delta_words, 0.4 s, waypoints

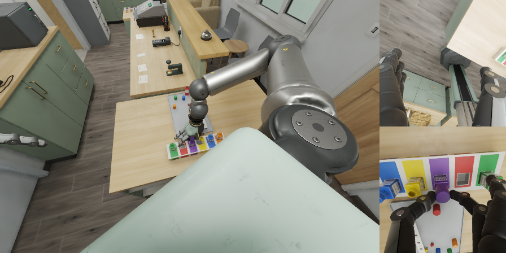R 15 610 319, -8 100 -3, -96 -9 -27, 19, tips 0 -19 144, 23 77 145, 0 18 147, -23 87 142. L -481 325 108, 0 100 0, 79 0 62, 126, tips 0 76 145, 23 -74 147, 0 -74 147, -23 -74 147. Base. Head -38 57. Camera 1578, 0 84 54, 100 0 0

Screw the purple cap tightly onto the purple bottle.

R right 1 cw 16 close 16t500515494i500501500m500475488r500500500 L right 0 B500500500
